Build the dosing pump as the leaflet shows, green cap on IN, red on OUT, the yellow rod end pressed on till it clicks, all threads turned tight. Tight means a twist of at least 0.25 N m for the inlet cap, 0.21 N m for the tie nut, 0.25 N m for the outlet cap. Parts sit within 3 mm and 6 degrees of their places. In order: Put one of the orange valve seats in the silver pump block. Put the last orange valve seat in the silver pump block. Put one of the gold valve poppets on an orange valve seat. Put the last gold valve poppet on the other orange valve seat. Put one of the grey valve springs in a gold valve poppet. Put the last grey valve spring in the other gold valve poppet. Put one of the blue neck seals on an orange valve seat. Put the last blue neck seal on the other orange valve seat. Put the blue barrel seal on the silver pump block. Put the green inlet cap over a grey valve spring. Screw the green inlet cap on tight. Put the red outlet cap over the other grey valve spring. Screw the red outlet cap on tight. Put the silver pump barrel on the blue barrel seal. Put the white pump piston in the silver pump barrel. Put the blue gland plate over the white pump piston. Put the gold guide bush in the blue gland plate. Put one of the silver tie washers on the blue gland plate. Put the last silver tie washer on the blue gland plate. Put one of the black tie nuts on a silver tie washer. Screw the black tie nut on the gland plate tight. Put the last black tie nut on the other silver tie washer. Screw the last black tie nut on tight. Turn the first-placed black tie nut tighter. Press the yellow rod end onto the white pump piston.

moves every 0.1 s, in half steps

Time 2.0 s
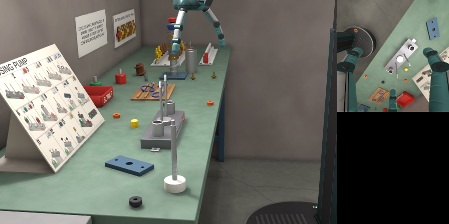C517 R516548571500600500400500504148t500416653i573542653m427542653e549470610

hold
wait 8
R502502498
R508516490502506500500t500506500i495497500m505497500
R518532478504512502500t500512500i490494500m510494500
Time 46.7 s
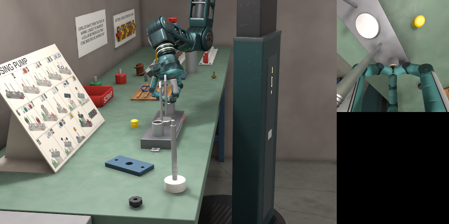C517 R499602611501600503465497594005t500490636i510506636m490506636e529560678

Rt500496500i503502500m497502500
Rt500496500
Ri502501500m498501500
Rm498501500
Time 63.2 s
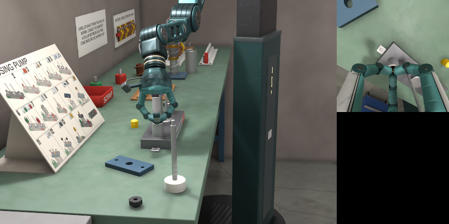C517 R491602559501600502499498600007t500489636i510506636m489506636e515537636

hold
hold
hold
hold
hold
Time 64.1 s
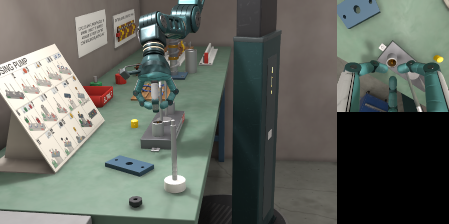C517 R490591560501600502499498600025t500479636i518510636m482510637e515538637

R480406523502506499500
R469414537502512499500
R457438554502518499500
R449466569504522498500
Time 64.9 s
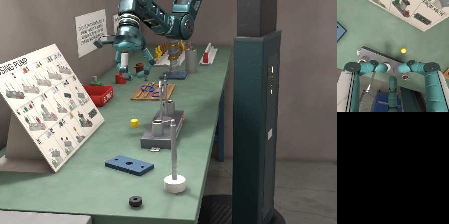C517 R471577589504600504528495596025t500478636i518510636m482511637e509546650

R463534598505526497500
R469536602505526497500
R475534604505526497500
R480532605507524496500
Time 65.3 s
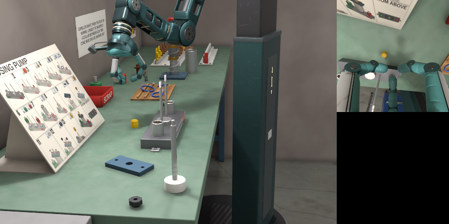C517 R465585611507600506546491588025t500478636i518510636m482511637e511553664

R485530605507524496500
R489528605508526498500
R494528605508526498500
R497526608508526498500
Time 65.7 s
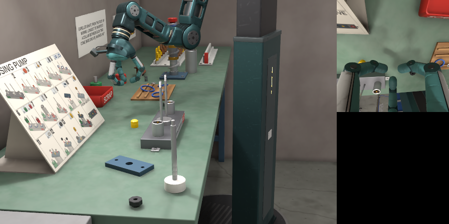C517 R463591635511599509562486577025t500478636i518510636m482511637e516558676

R500524609506526499500
R500522609506524499500
R502520608508524498500
R504520609508526498500
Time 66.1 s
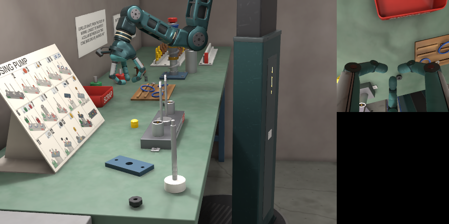C517 R463595659514598511576482563025t500478636i518510636m482511637e524561686

R506518608507526501500
R506516608507524501500
R510514611507524501500
R510514611505526502500
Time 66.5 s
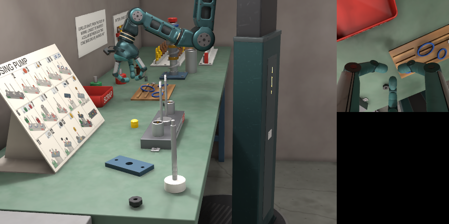C517 R465599683516598512586481547025t500478636i518510636m482511637e532562691

R509512609506526504500
R507510610504524505500
R510508611504524505500
R510508611505526506500
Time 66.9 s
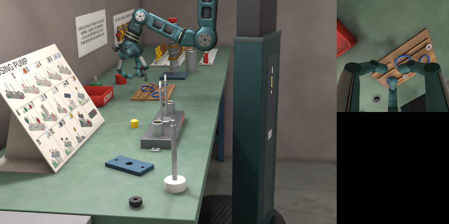C517 R467601707515598511594482529025t500478636i518510636m482511637e536562692

R510506611504526507500
R510506611501524506500
R510506611502524508500
R510504613500526509500
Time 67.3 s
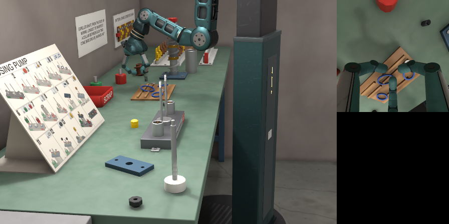C517 R470603731511599508599488510025t500478636i518510636m482511637e535562694

R512506612498526510500
R510506613496526511500
R511508608496524511500
R511510599495522512500
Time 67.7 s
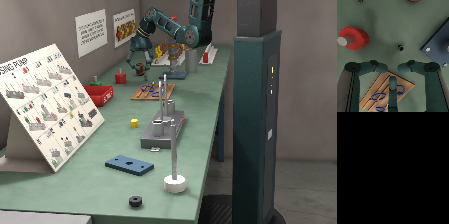C517 R472604754504600503600496491025t500478636i518510636m482511637e529561701

R509516573495518509500
R505516547496514506500
R503510521
R501504506501502502500
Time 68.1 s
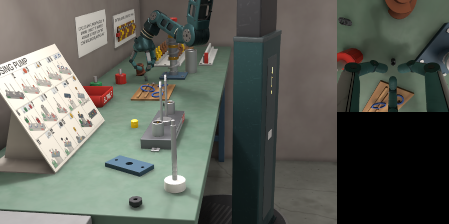C517 R473607763500600500599500483025t500478636i518510636m482511637e527560707

hold
hold
R500512500
R501524502
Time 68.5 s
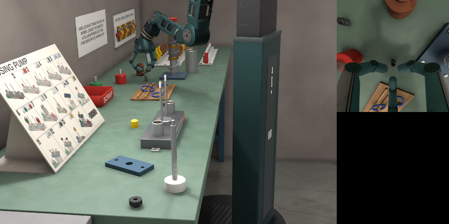C517 R473609763500600500599500483025t500478636i518510636m482511637e528560707

R501534502
R501538502
R500534500
R500522500
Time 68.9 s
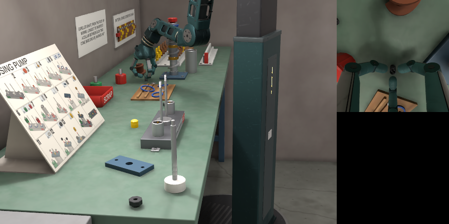C517 R473616764500600500599500483025t500478636i518510636m482511637e528560706

R500510500
hold
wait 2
Rt500506500i496498500m504497500
hold
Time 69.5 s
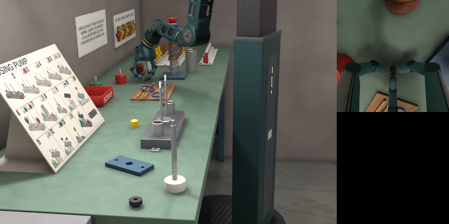C517 R473617764500600500599500483024t500480636i517510636m482510637e528560706

Ri496498500m504497500
Rt500504500i496497500m505497500
Rt500504500i496497500
Ri496497500m505497500
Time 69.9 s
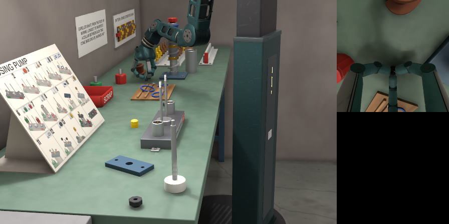C517 R473617764500600500599500483012t500486636i513507637m488507637e528560706

Rt500500499i499499499m501499499
Rt500501498i497498497m504498496
Rt500503497i494497495m506496494
Rt500504497i493496495m507496495
